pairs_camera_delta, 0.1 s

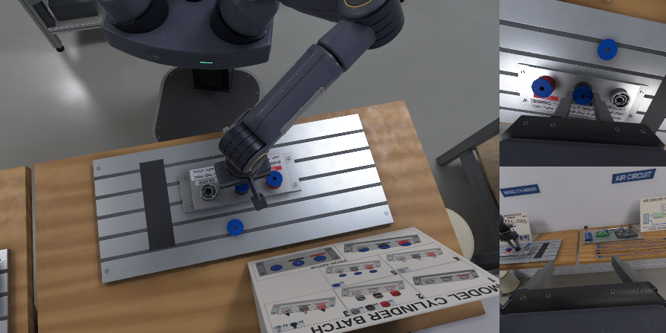R -669 -371 734, 20 98 -1, -98 20 -9, 110. L -18 38 856, -3 32 95, -96 26 -12, 38. Base. Camera 876, 4 -32 -95

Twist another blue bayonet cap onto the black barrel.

R: position x=+0 y=+0 z=+0 rotation rx=-0.1 ry=+0.0 rz=+0.0 | L: position x=-1 y=+1 z=+3 rotation rx=-0.6 ry=+0.9 rz=+2.8 grip=-38
